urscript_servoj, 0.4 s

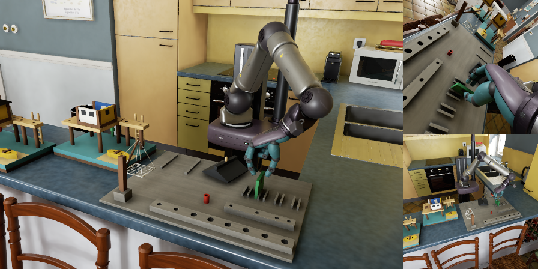R joints -44 40 -10 71 -23 91 128, 514 224 82, 0 0 -100, 1 -100 0, 22, tips 15 28 124, 24 65 125, 7 65 126, -10 40 66, -21 39 60. Torso joints 643. Base. Camera 1315 393 496, -85 -37 -36, -41 91 3
servoj([-0.7646, 0.7018, -0.1809, 1.2472, -0.4062, 1.5870, 2.2364])
rq_move(197)
set_thumb([0.015, 0.028, 0.124])
set_index([0.024, 0.065, 0.125])
set_middle([0.007, 0.065, 0.126])
set_ring([-0.010, 0.040, 0.066])
set_little([-0.021, 0.039, 0.060])
set_torso([0.643])
set_base([0.000, 0.000, 0.0000])

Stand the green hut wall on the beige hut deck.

servoj([-0.7645, 0.7164, -0.1819, 1.2700, -0.4034, 1.5526, 2.2508])
rq_move(227)
set_thumb([0.015, 0.033, 0.124])
set_index([0.024, 0.060, 0.125])
set_middle([0.007, 0.058, 0.126])
set_little([-0.021, 0.039, 0.059])
set_base([0.000, 0.000, -0.0001])
